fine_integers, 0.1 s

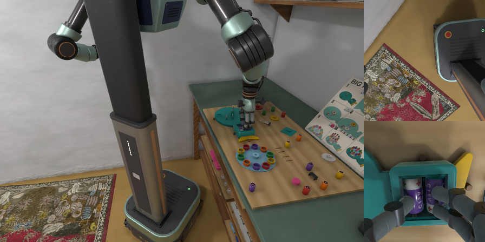R 198 -418 67, 0 0 -100, -75 -66 0, 20, tips 0 -21 147, 12 16 147, -12 17 147. L 159 282 110, 0 0 -100, -17 -99 0, 126, tips 0 75 145, 12 -74 147, -12 -74 147. Base. Camera -622 -605 608, 70 47 -54, 53 -84 -4
19837,-41799,6730,-28581,13009,1,2002,0,-2055,14692,1151,1648,14721,-1152,1665,14716,15859,28171,10997,-31300,2630,-55,12610,0,7514,14544,1152,-7410,14652,-1151,-7409,14652,0,0,0

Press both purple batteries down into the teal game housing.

21322,-42732,8243,-30062,9030,0,3733,0,-2776,14613,1152,2448,14740,-1151,2460,14782,15871,28112,11055,-31293,2633,-60,12610,0,7516,14543,1151,-7410,14652,-1151,-7410,14652,-26,5,-1
